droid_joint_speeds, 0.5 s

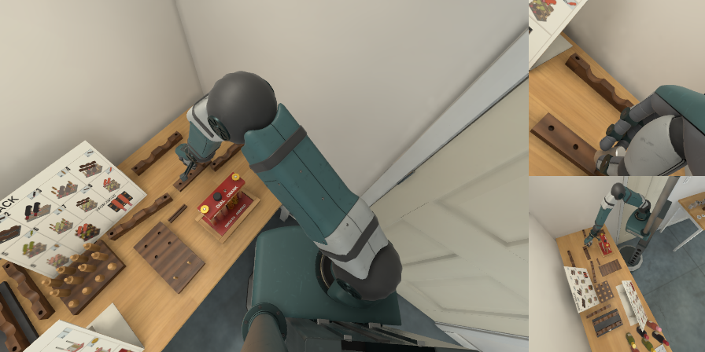R joints -52 50 104 -11 0, 410 474 164, 0 0 -100, 61 79 0, 6, tips 16 35 123, 24 53 124, 5 59 125. Torso joints 798. Base. Head 4 64. Camera 2 177 929, 44 3 -90, 6 -100 0

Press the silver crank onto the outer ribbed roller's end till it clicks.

[0.03, -0.53, 0.80, -0.27, 0.01, 1.00, 0.000, 0.003, -0.002, 0.000, 0.000, 0.000, 0.001, -0.004, -0.002, 0.000, 0.000, 0.000, 0.000, 0.00, 0.00]
